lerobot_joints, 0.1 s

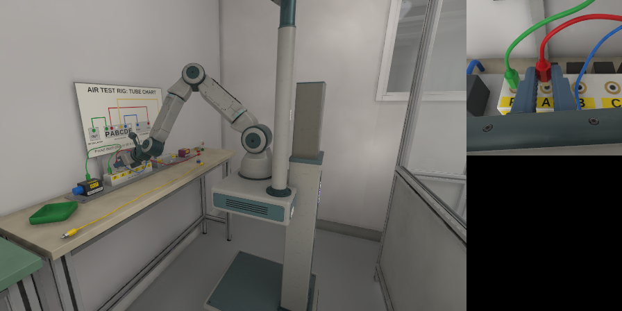R joints -3 43 31 118 33 -53 147, 649 234 93, 90 11 -42, 12 -99 0, 15. Torso joints 468. Base. Camera -229 847 376, 42 -87 -25, -90 -43 -1
{"j1.pos": -2.8, "j2.pos": 43.2, "j3.pos": 31.4, "j4.pos": 117.8, "j5.pos": 33.2, "j6.pos": -53.2, "j7.pos": 146.6, "grip.pos": 13, "t1.pos": 468.2, "forward.pos": 0.0, "left.pos": 0.0, "turn_left.pos": 0.0}

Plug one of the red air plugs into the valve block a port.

{"j1.pos": -2.7, "j2.pos": 44.1, "j3.pos": 31.2, "j4.pos": 117.7, "j5.pos": 32.4, "j6.pos": -53.8, "j7.pos": 147.0, "grip.pos": 0, "t1.pos": 468.2, "forward.pos": 0.0, "left.pos": 0.0, "turn_left.pos": 0.0}
